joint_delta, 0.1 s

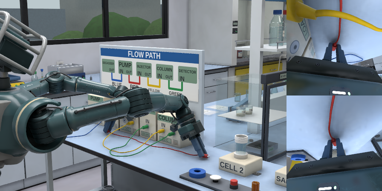R joints 110 42 -124 68 -98 83 -78, 588 -445 23, 10 -48 -87, 98 21 0, 14. L joints 104 -2 -116 54 -81 102 -37, 552 89 23, -2 50 -87, -100 -4 0, 14. Torso joints 276. Base. Camera -585 -1374 521, 67 72 -18, 73 -69 -1

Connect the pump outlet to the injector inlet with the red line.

R550537503581490520485486 L527516507536491496458486 B500500500
